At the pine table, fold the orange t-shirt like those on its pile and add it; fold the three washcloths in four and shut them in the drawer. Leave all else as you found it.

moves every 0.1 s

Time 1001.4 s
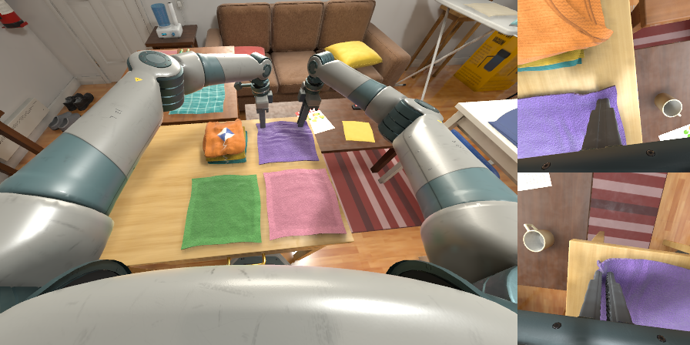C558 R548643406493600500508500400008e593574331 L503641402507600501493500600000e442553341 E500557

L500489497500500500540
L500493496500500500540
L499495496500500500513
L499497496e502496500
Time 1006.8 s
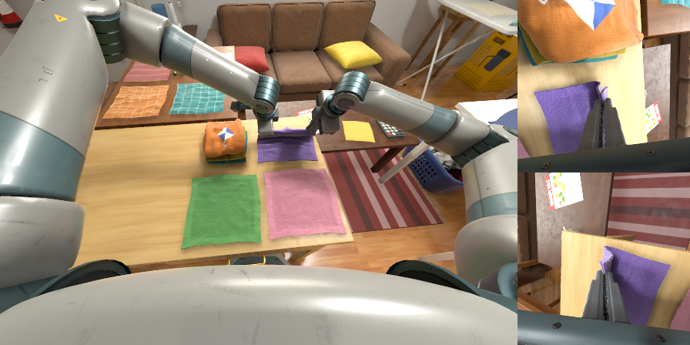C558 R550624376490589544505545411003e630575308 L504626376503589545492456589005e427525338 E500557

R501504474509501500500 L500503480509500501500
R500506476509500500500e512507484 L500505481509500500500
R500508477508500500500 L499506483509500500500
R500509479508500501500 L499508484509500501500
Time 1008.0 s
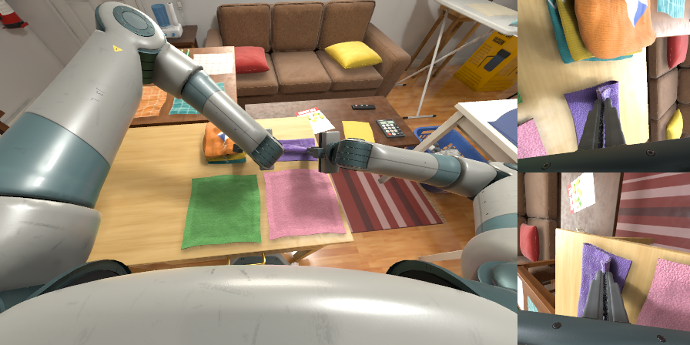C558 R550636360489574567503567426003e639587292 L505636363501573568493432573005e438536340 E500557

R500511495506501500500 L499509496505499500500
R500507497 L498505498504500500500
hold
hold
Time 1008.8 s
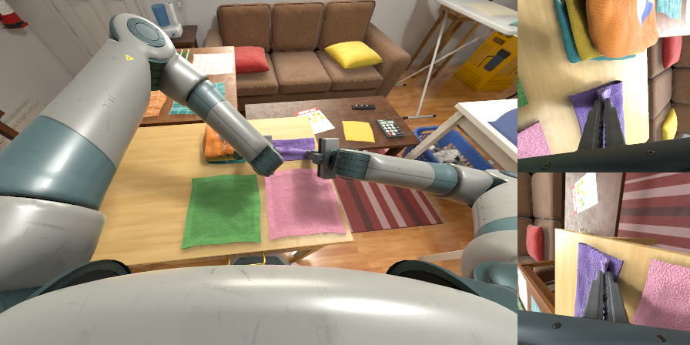C558 R550638359488571570503570429003e639590289 L505638363502571571492430571005e441539341 E500557

R500498500497500499515 L498497500497500500514
R500496502492500499500 L498495502492500500500
R499495503486500498518 L499495503486500499512
R499497502482500498500 L499498502482500499500
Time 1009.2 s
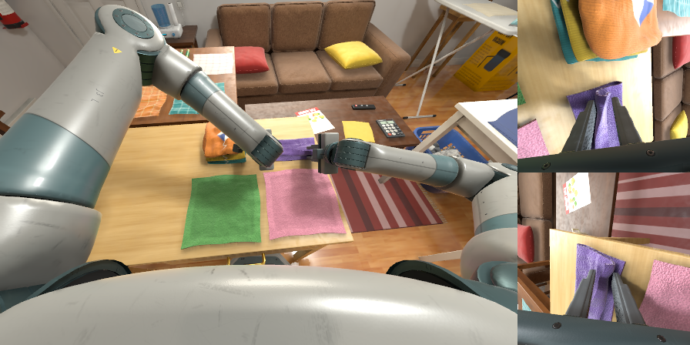C557 R550638360489578562503562422030e638588292 L504637363502578563492437578030e437536341 E500557

R498499500480499498500 L499500500480500498500
R499502498478499498500 L500502498478501498500e482486497
R499502496477499498500 L500502496477501498500
R500502494477499498500 L500502495477501498500
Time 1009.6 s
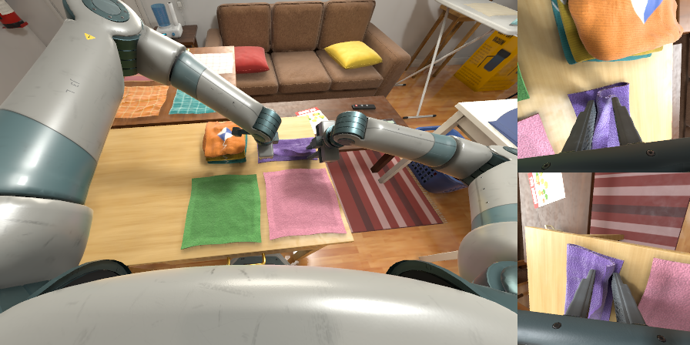C558 R551638359491591540505540409030e635582299 L504638363503591541492460591030e431531339 E500557

R499502492478499498500 L501503492478501497500
R500502490478499498500 L501503491479501497500
R499502488479499499500 L501503489480501498500
R500502487481500499500 L500502487481500498500
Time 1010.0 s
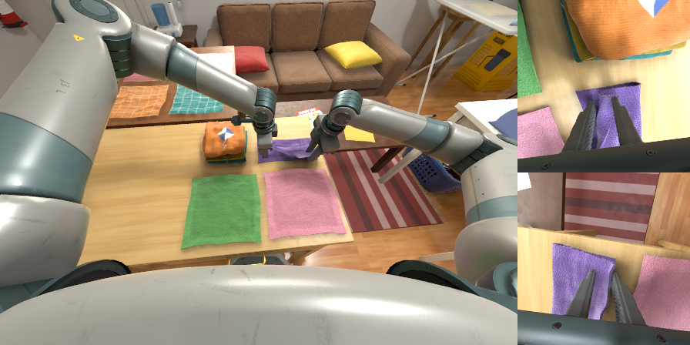C558 R551639356492599515507515401030e631579305 L505639360506598517492484598030e427532339 E500557

R500502487485500499500 L501501485484500499500
R500500488491500499500 L500500484490500499500
R500499490495500499500e498496503 L501500483e500502500
R500499490 L500500483498500499500
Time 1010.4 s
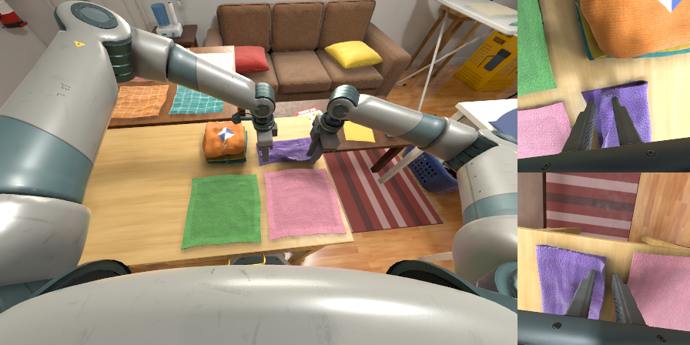C558 R551640352493600504507504400030e629578308 L505640355507600505492495600030e425535339 E500557

R500499490498500499500 L500500484498500500500
R500500491498500500500 L500500484498500500500
R500500491498500500500 L500500484498500500500
R501500491498500500500 L501500483498500500500
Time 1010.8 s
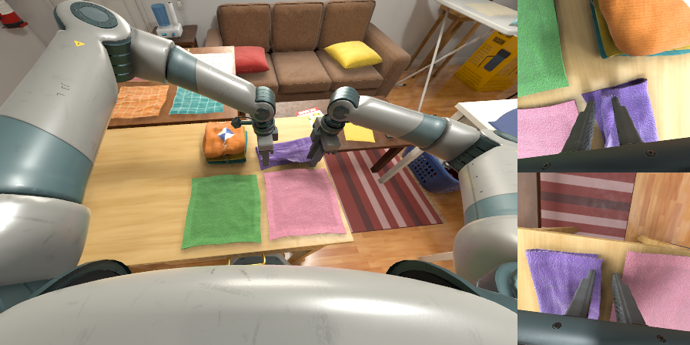C558 R551640350493600501507502400030e629578307 L505640350507600503492498600030e425534339 E500557

R500499490 L501499484498500500500
R500499491498500500500 L501499484
R500496491 L500496485498500500500
R500489493 L500490489e499493499
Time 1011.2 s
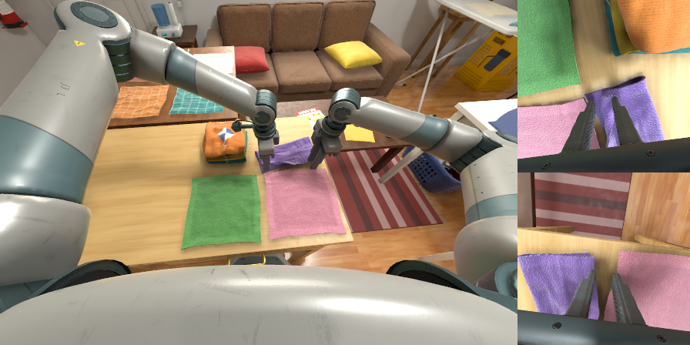C558 R551640347493600500507500400030e630578307 L506640345507600501492499600030e425534339 E500557

R500482493 L499483491e497487498
R499477493 L500477492
R499475492 L500475492
R500476493 L500477493
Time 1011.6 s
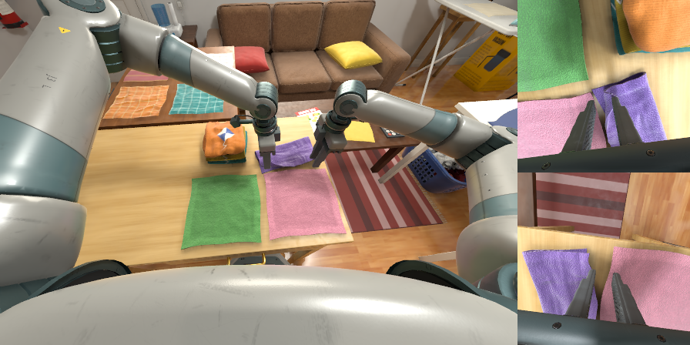C558 R551633345493600500507500400030e631575307 L506633342507600500492500600030e425529339 E500557

R500482495 L499482495
R500489497
hold
R499498499
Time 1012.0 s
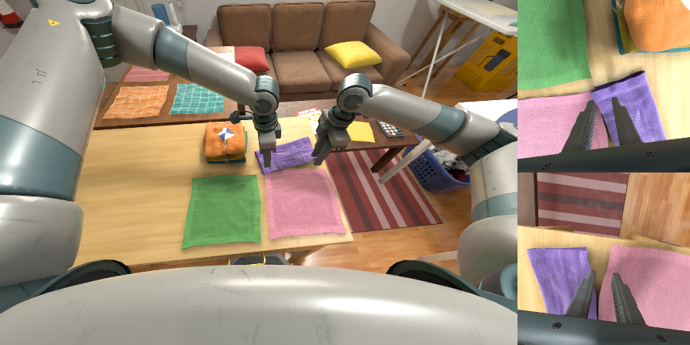C558 R552629344493600499507500400030e632573307 L506629342507600500492500600030e424527338 E500557

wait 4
L500500499
hold
hold
hold
L492494497
L484488496500500499503
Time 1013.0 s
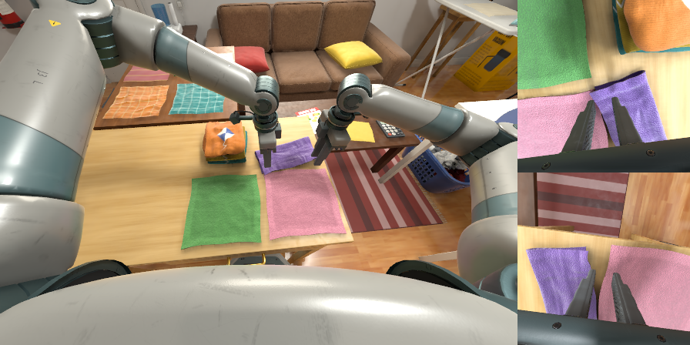C558 R552629344493600499507500400030e631573307 L506629341506600500492500600030e424527338 E500557

L475483495
R498498499500501499503 L470481495e471486491
R493498500500506499500 L466480495
R488497501500512499500 L463480496
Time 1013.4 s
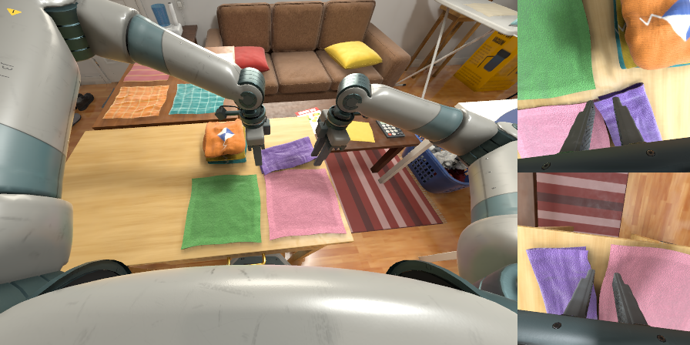C558 R551629344493600499506500400033e631573308 L498624340507600500492500600033e414522335 E500557

R482497502500516499500 L460480497
R478496503500518499504 L457481498500501501503
R475496504500519499500 L454482499
R473496504500519499500 L452483501500500500504e455492478
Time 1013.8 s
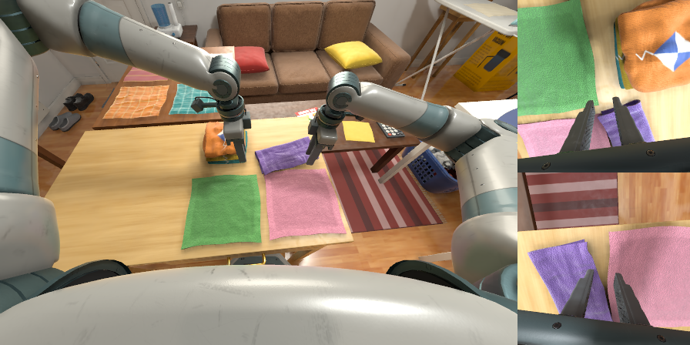C558 R546629345494600500488499401037e625574312 L484618340507600501493500600033e399518329 E500557

R471496504499519499500 L450485503
R470497503499519499504 L449487506500500500505
R469498503500519499500 L449490508
R468499504500519499500 L450491511
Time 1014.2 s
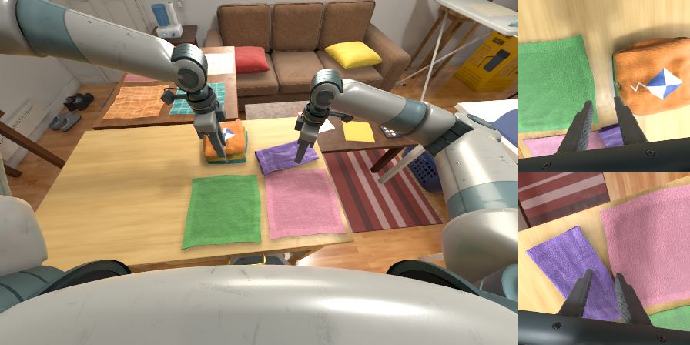C558 R535628347495600500463499407041e616575319 L466613342508600501493500600038e383517320 E500557

R468499504500519499500 L452493514e466503476
R468500503500519499504 L454495516
R470501503500519499500e471496517 L457496519
R471503503500519500500e474489516 L460497521500500501503
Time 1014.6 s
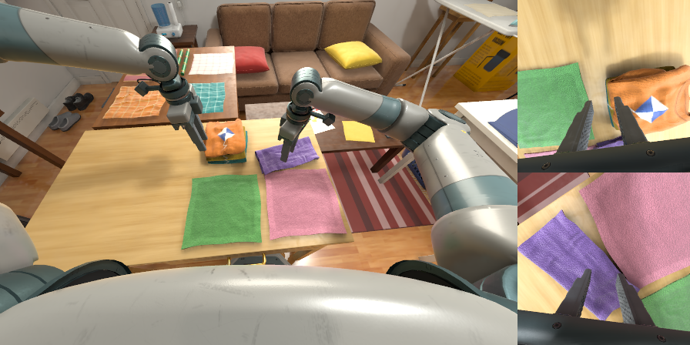C558 R524628348497600501443499418045e606576325 L450611348508600500493500600038e371518312 E500557

R473504503500519500500e475491514 L463499524
R476505502500518500500 L467500526
R479506502500518500500 L471501527
R481507501499518499500 L475502527
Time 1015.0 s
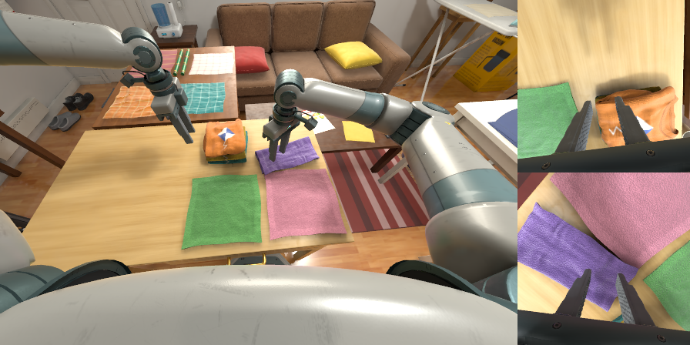C558 R515630349498600501426499433045e598575329 L438611356507600500493501600041e366521308 E500557

R484509501499519499500 L480502527
R486510501500519499500 L483502526501500500503
R490511500500519500500 L487502525
R492511499500519500500 L490501522e507504508
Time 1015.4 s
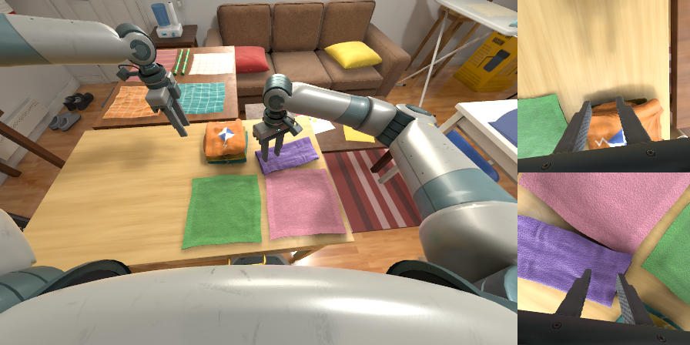C558 R510633350499600500413499451045e592578331 L431612366508600500493500600044e366524309 E500557

R495511499500519499500 L495501515e507501507
R496511500500518499500 L498500507
R497511500500512500500
R498511499500506500500
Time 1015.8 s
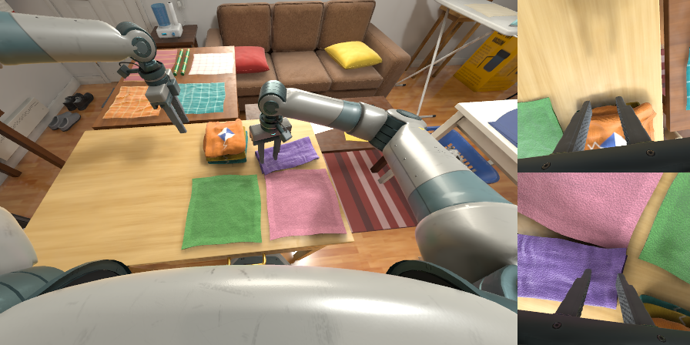C558 R508638350500600500404500471045e589582330 L429612370508600500493500600044e367524310 E500557

R500511499
R500510499
R501509499
R501508499
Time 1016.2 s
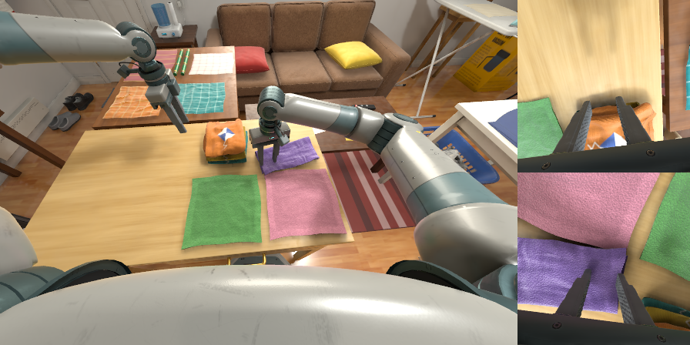C558 R508641350500600500404500472045e589584330 L429612370507600501493500600044e367524310 E500557

hold
hold
R501503499
R501503500500500500495
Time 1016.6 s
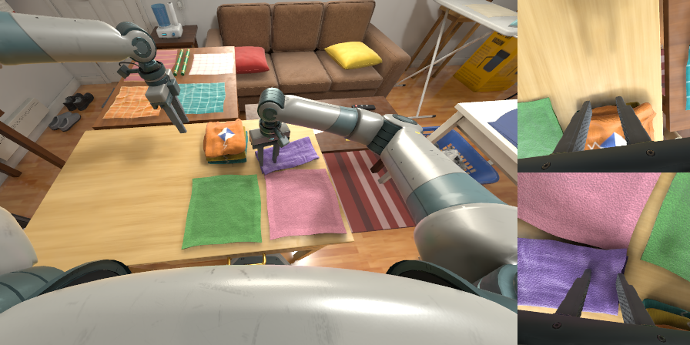C558 R508642350500600500404500472045e589584330 L429612370507600501493500600044e367524310 E500557

R502503500
R503503500500500500495
R504503500
R504503500500500500494
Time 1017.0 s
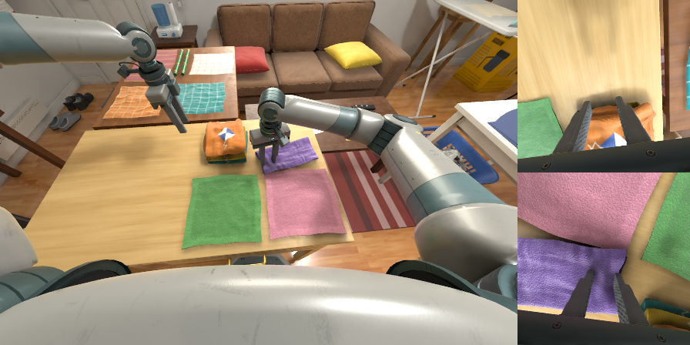C557 R508642351500600500404500472035e589584330 L429612370507600501493500600044e367524310 E500557

R505503500
R504503500500500500495
R505503500
R504503500500500500495
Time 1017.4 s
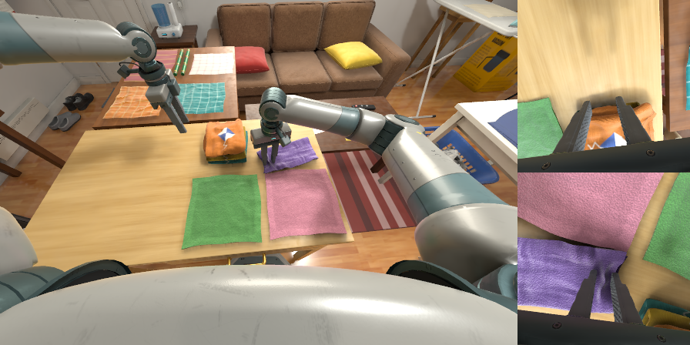C558 R509642351500600500404500472025e590584329 L429612370507600501493500600044e367524310 E500557

R505503500
R505503500500500500494
R506503500
R505503500500500500492
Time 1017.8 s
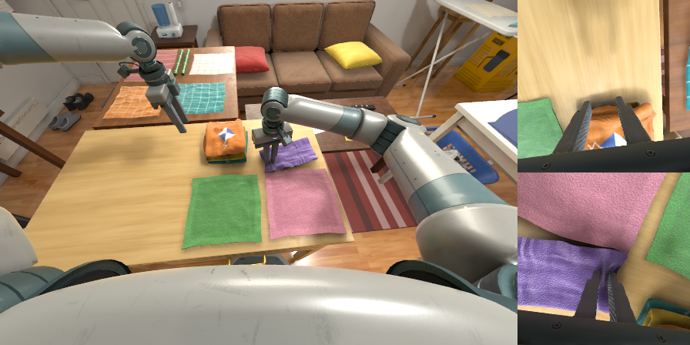C558 R510642351499600500404500472016e591584329 L429612370507600501493500600044e367524310 E500557

R506503500500500499492
R506503500
hold
hold
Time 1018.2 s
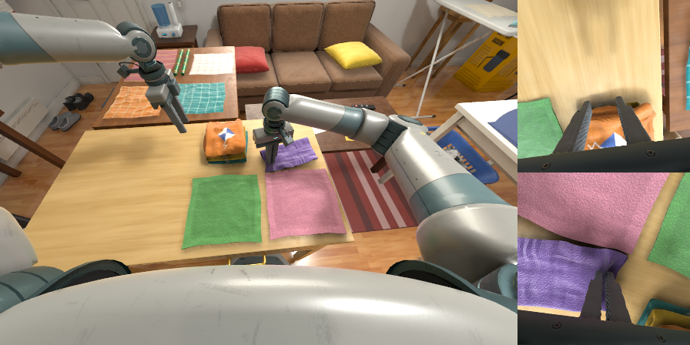C558 R511642351500600500404500472007e592584329 L429612370507600501493500600044e367524310 E500557

hold
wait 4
L503499500
hold
hold
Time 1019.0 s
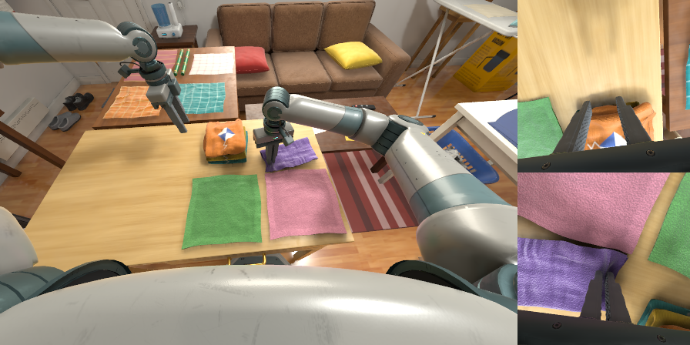C558 R511642351500600500404500472007e592584329 L430612370507600501493500600044e368524310 E500557

hold
hold
R504499500499500501500
R505496500499500503500
R506492500498500505500
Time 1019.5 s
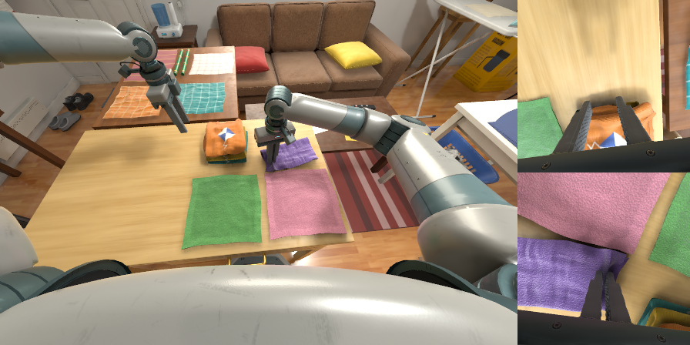C558 R512641352498600499404498472007e593584328 L430613370507600501493500600044e368524310 E500557

R505489500498500506500
R505486501498500506500
R506486502498500506500
R508486502498500507500
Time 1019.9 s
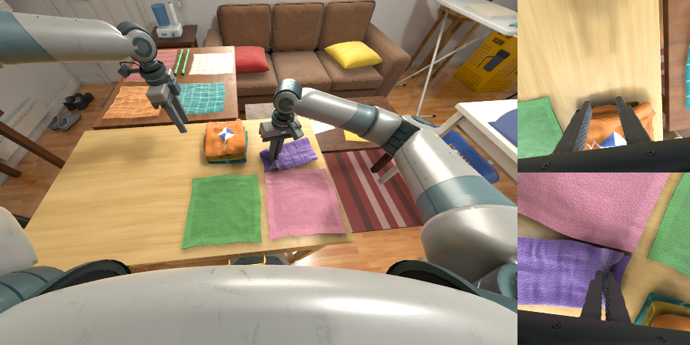C558 R513637352491600497405490472006e598583327 L430612370507600501493500600044e367524310 E500557

R510485503498500507500
R512485503498499508500
R512485504498499508500
R514486504497500508500
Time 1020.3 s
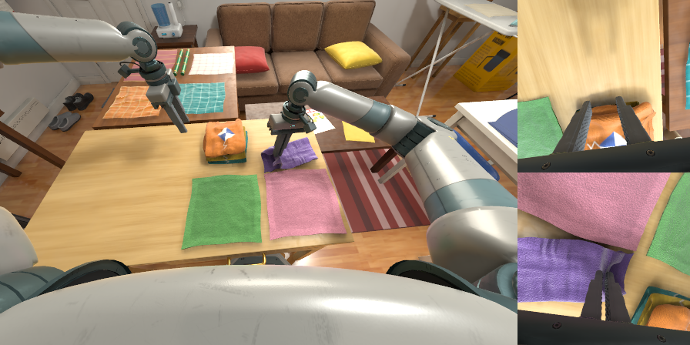C558 R517632354482598494406481472006e604582324 L430612370507600501493500600044e367524310 E500557

R513487504497500508500
R510490503
hold
hold
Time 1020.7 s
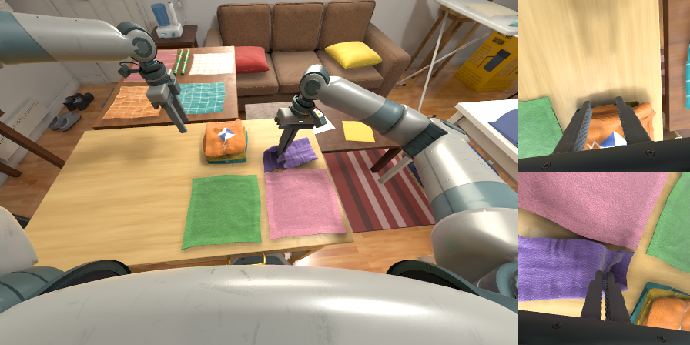C558 R520629355476597492407475472006e609581321 L430612370507600501493500600044e367524310 E500557

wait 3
R501500499
R502500499
hold
hold
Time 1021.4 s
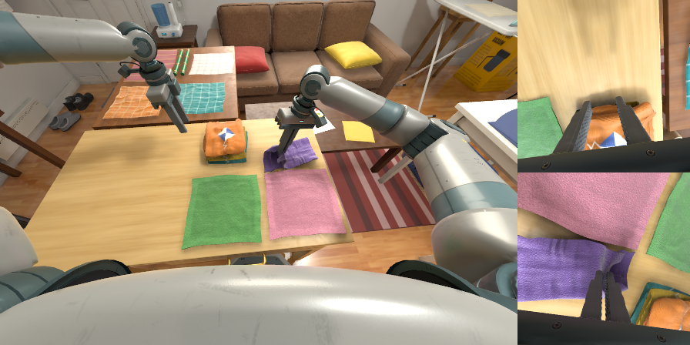C558 R520630355476597492407475472006e610582321 L430612370507600501493500600044e367524310 E500557

hold
R496501497501500499500
R492503496501500497500
R488506494502500495500
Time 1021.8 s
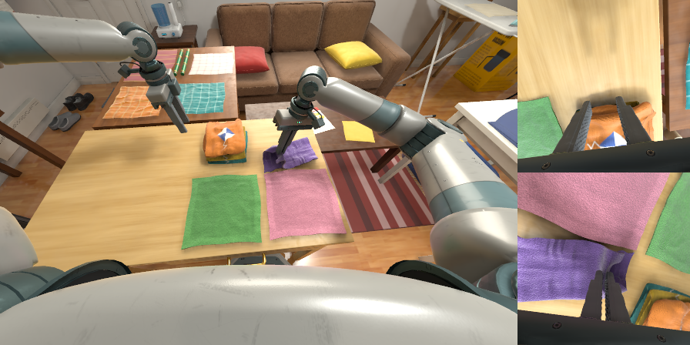C558 R519630354477597493407476472006e608582322 L430612370507600501493500600044e367524310 E500557

R486508494502500493500
R485510494503500493500e478498512
R485510495503501492500
R488512495503501492500
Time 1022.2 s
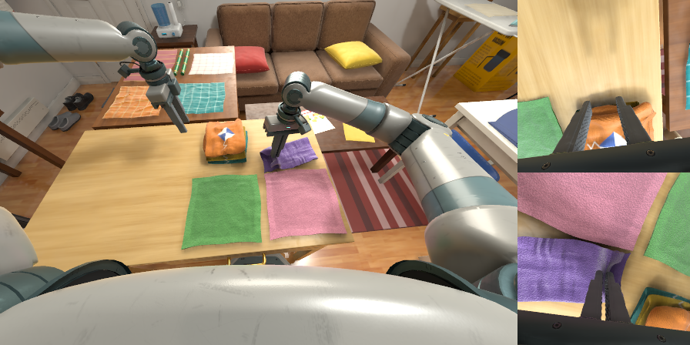C558 R514633353485599495405485472006e602581325 L430612370507600501493500600044e367524310 E500557

R489513495503501492500
R492513496503500492500
R494513497503500493500
R496512497502500494500
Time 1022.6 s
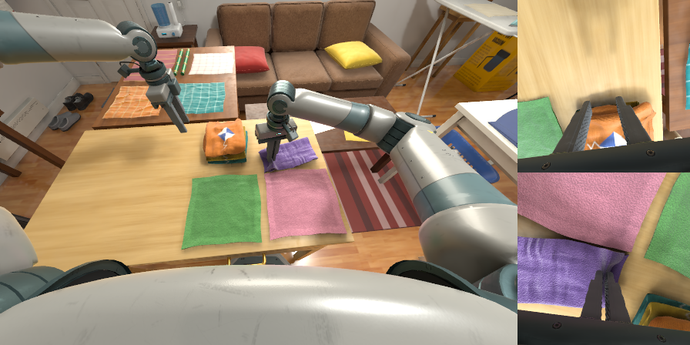C558 R511639351496600499404496472006e595582328 L430612370507600501493500600044e367524310 E500557

R497511498502500495512
R496507498501500496500
R495504497501500498508
R494501497
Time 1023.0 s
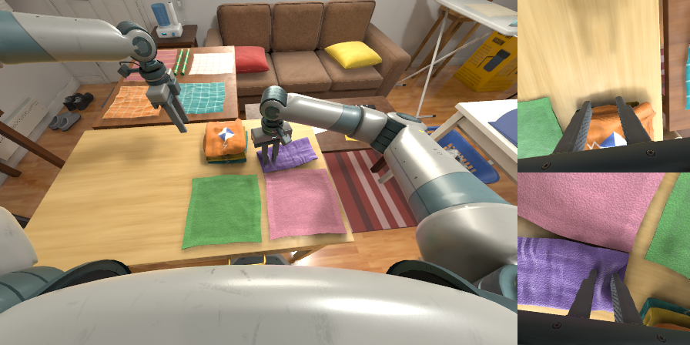C558 R509641351500600500404500472026e591583329 L430612370507600501493500600044e367524310 E500557

R494500497500500500508
R494500497
R495500497500500500508
R495500497
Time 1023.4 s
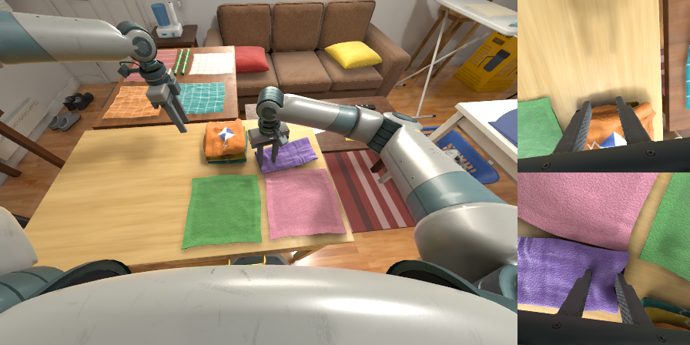C558 R507641350500600500404500472042e588583330 L430612370507600501493500600044e367524310 E500557

R495500497500500500509
R495499497
R495499498500500501508
R495499498
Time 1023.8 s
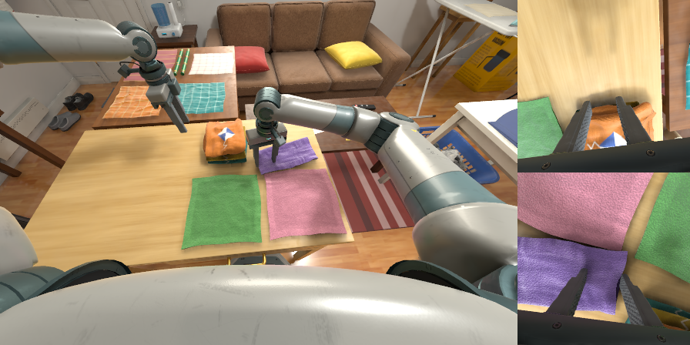C558 R505641350500600500404500472059e587583330 L430612370507600501493500600044e367524310 E500557

R495500498500500501508
R495500497500500500500
R495500497
hold
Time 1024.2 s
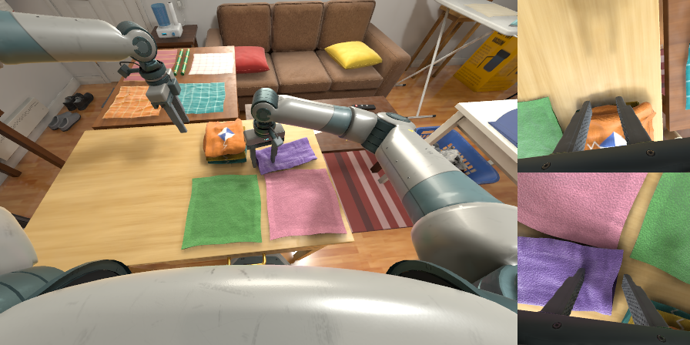C558 R503641349500600500404500472067e585584331 L430612370507600501493500600044e367524310 E500557

hold
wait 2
R502497500501500499500
R504496501501500497500
R506497501502500494500e493490505
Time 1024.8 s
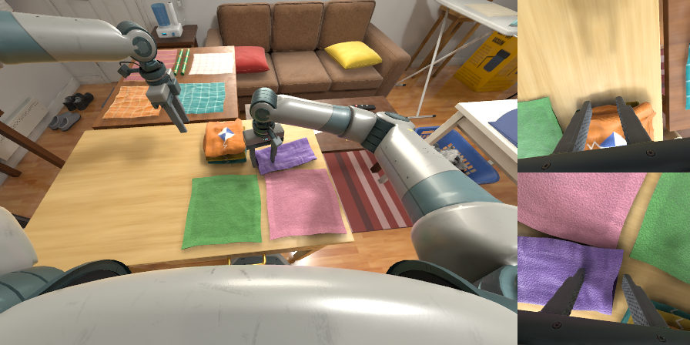C558 R503641349502600501404502472067e584583331 L430612370507600501493500600044e367524310 E500557

R507500501502500493500e491488506
R505504501502500494500e493487506
R503508500e497490504
hold
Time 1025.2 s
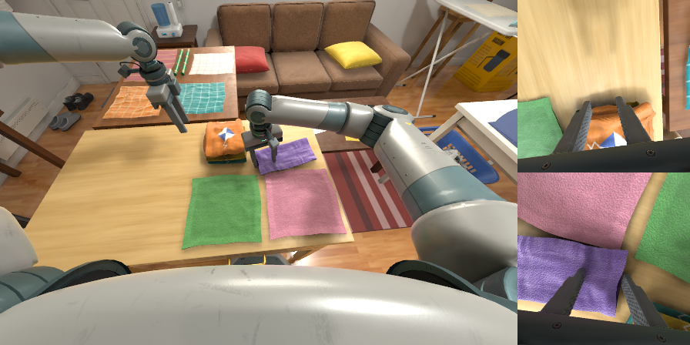C558 R505642350508600502404509472067e582579333 L430612370507600501493500600044e367524310 E500557

R502504499500500500491
R503503500500500500490
R503502500500500499490
R504502500500500499496
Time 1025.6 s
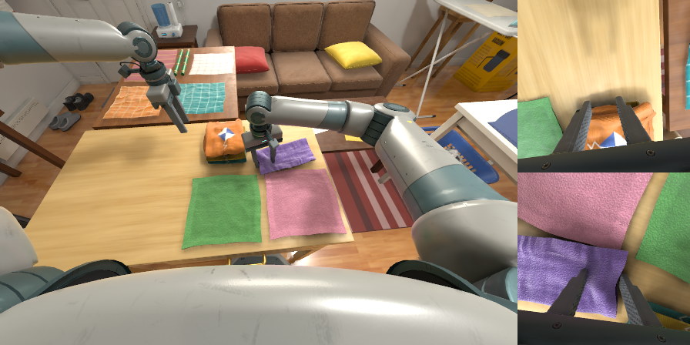C558 R505643350509600503404509472057e582578333 L430612370507600501493500600044e367524310 E500557

R505502500500500498490
R505502500501500498500
R505502500501501498493
R506502501501501497500
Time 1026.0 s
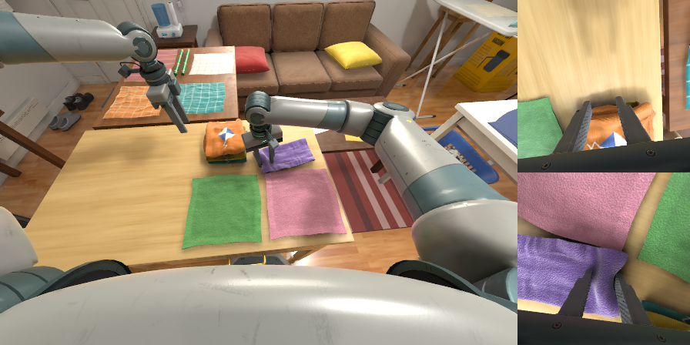C558 R506643350511599503405511472041e582578334 L430612370507600501493500600044e368524310 E500557

R506502500501500497494
R506502501501500496500e497495502
R506502500501500496494e496492503
R507502501501500495500e496493503
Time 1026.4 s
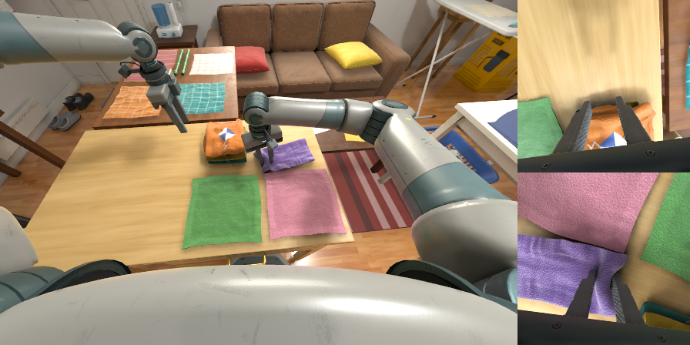C558 R507643351514599504405515472029e581576334 L430613370507600501493500600044e368524310 E500557

R506502500501500495493e493494503
R507502501502500494500e490493504
R506502501502500493494e488489505
R507502501502501493500e489488505
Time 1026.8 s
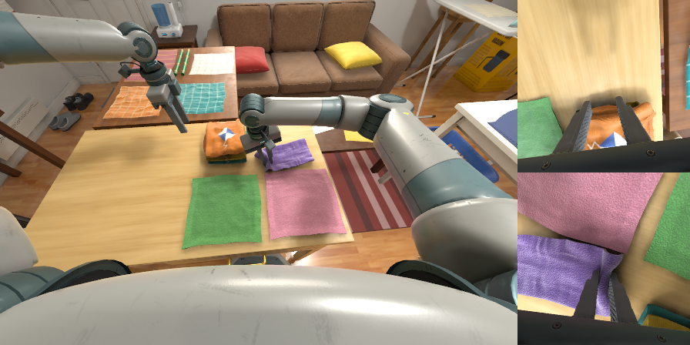C558 R508643351520598506406521472017e578573336 L430613370507600501493500600044e368524310 E500557

R506502500501501495491e492488504
R507502500501500497491e498493502
R506501500500500499494e500496501
R505501500500500499494
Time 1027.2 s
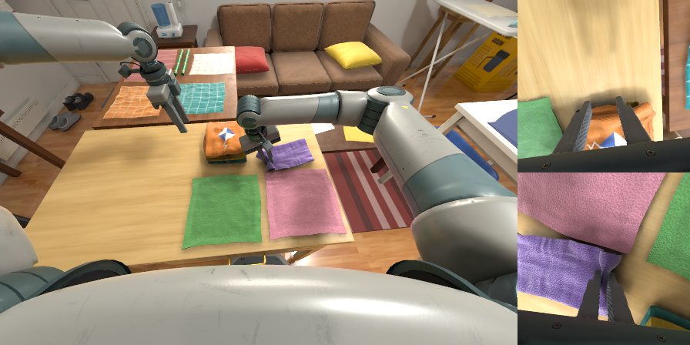C558 R509643351524597507407525473011e577569337 L430613370507600501493500600044e368524310 E500557

R503501500500500499495
R502501499500500500495
R501501499500500500495
hold
hold
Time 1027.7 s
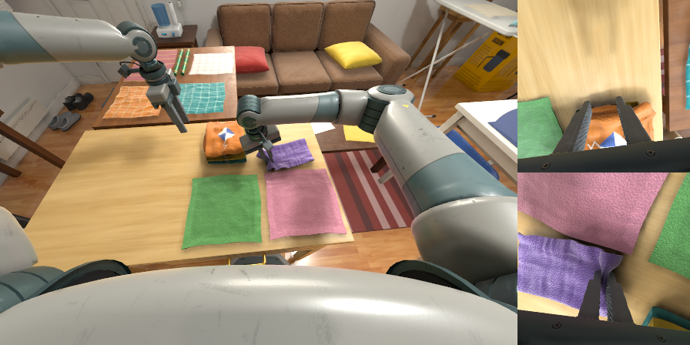C558 R509643351525597507407526473010e576569337 L430612370507600501493500600044e368524310 E500557

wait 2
R502498499500500502500
R503495499499500505500
R505492500498500507500
R505490500497500508500
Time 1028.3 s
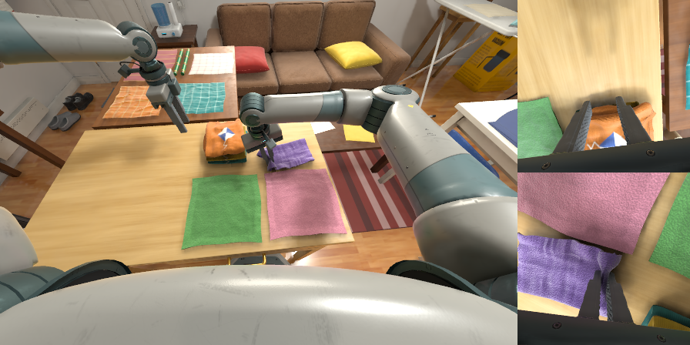C558 R510641351521598506406522472010e580569336 L430612370507600501493500600044e368524310 E500557

R506488501497500508500
R507487501497500509500
R508487502497500509500
R509487502497500510500
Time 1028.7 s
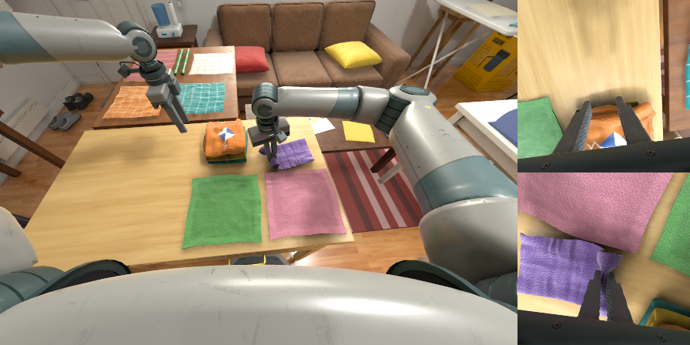C558 R512637352511599503405511472010e588568334 L430612370507600501493500600044e367524310 E500557

R511487502497500510500
R512486502497500511500
R514486503497500511500
R515487504496500511500
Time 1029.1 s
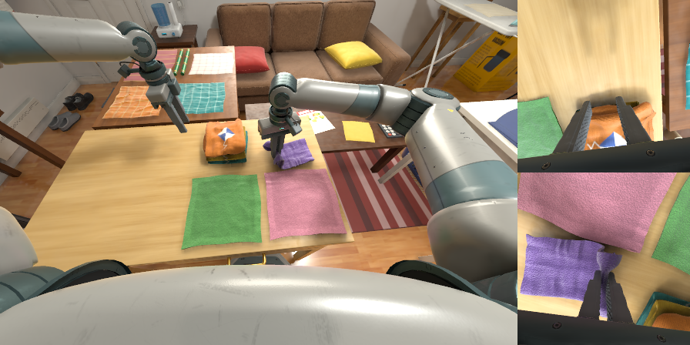C558 R515634353501600500404501471010e598567331 L430612370507600501493500600044e367524310 E500557

R516488505496500511500
R517489505496500512500
R518490505496500512500
R518492505497500512500
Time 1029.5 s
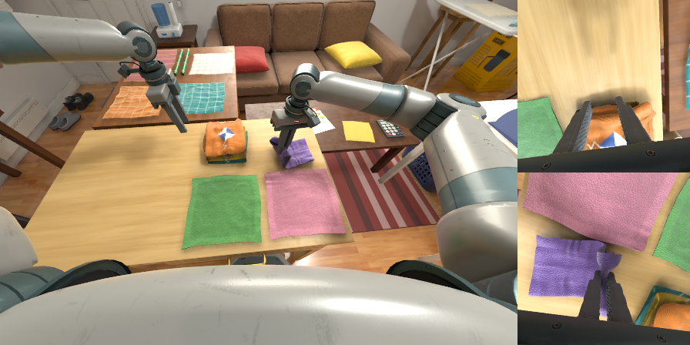C558 R521630355488599495405487472010e609568326 L430612370507600501493500600044e367524310 E500557

R513494503
R507497501499500504500
hold
L500499499
